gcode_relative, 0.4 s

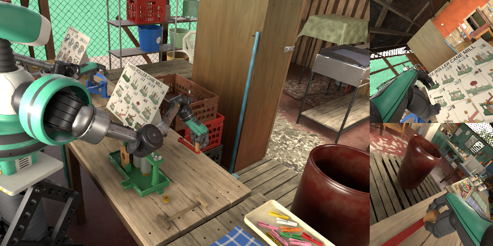R 590 -400 86, -1 -1 -100, 12 -99 1, 17, tips 15 29 124, 23 61 125, 6 62 125, -10 42 56, -22 42 51. L 601 173 253, 60 -16 -78, -76 19 -62, 46, tips 15 -16 124, 23 -78 126, 7 -77 125, -10 -41 66, -21 -39 60. Base. Camera -471 -841 840, 78 38 -49, 48 -88 8

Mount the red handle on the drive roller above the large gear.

T1 G91 G1 X5.5 Y62.4 Z44.6 A1.9 B0.6 C20.2 S2.3
